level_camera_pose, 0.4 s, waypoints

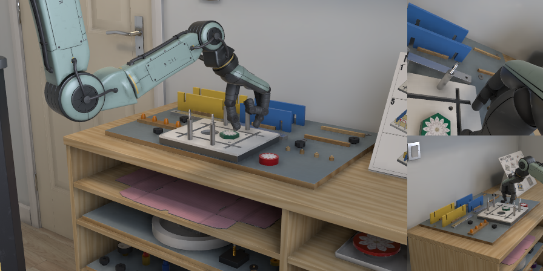R 108 411 1387, 0 100 0, 92 0 40, 20, tips 20 30 148, 20 86 149, 8 53 86, -13 49 77. Base. Camera 495, 0 31 95, 100 0 0
R527603597500600500592500540020t500500500i500500500m500500500r500500500 B500500500

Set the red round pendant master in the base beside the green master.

R538604574500600500591500542037t499488501i499509500m500500503r500500503
